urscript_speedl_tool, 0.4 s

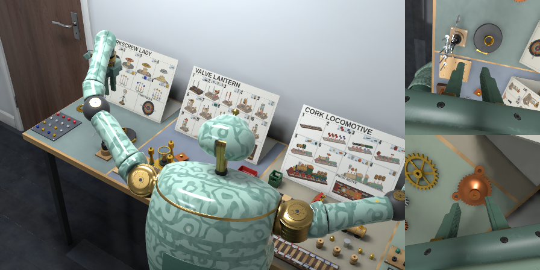R 807 1207 1222, 0 100 -1, -29 1 96, 42. L -345 1015 1620, -1 100 -1, 57 1 82, 28. Base. Camera 1299, 1 60 80, 100 -2 0

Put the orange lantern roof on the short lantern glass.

speedl(in_tool([-0.001, 0.000, 0.022, 0.00, 0.00, 0.00]), a=5) # right
rq_move(157) # right
speedl(in_tool([0.000, 0.000, 0.000, 0.00, 0.00, 0.00]), a=5) # left
rq_move(191) # left
set_base([0.000, 0.000, 0.000])
